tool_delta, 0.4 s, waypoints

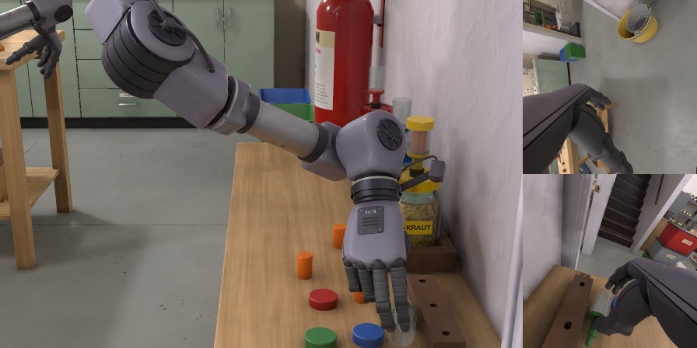R 176 468 825, 20 98 -6, -26 0 -97, 51, tips 14 13 125, 23 79 126, 5 79 126, -11 40 66, -27 38 59. L -559 327 1739, -68 73 3, -45 -39 -80, 96, tips 15 12 123, 26 -105 124, 5 -106 125, -16 -106 122, -40 -102 103. Base. Camera 507, 0 33 95, 100 0 0

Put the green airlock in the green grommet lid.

R500500496500500500483t501509499i500494499m500494498r500500495l500500497 L500500500 B500500500
